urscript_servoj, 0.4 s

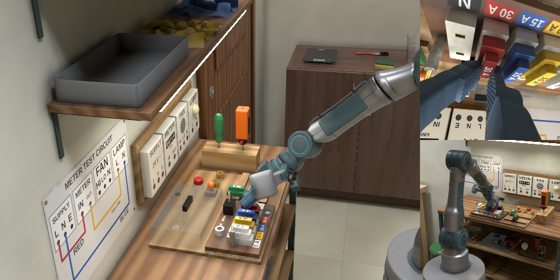R joints 17 7 126 33 9 -27, 561 -137 85, 64 -10 -76, 31 94 13, 13. Torso joints 26. Base. Camera 740 1211 984, -5 -89 -45, -100 8 -4
servoj([0.2909, 0.1156, 2.2012, 0.5808, 0.1511, -0.4684])
rq_move(217)
set_torso([0.026])
set_base([0.000, 0.000, 0.0000])

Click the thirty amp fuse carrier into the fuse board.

servoj([0.2881, 0.1103, 2.1959, 0.5214, 0.1617, -0.4066])
rq_move(255)
set_base([0.000, 0.000, 0.0001])
